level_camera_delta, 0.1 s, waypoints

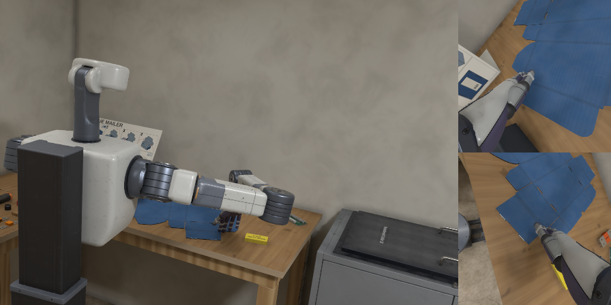R 76 743 1611, 11 90 -42, -25 43 87, 27, tips 55 104 75, 26 141 101, 6 151 104, -17 145 97, -39 120 89. L -366 757 1888, -16 95 -27, -53 -32 -79, 30, tips 55 -104 74, 26 -144 96, 3 -153 102, -17 -145 98, -39 -121 88. Base. Camera 1630, 3 26 97, 99 -10 0

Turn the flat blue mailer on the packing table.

R463500450495456499499i501503496m502497503r500500500l499502497 L555508543504486498499i500500500m500500499r500500500l499499498 B500500500
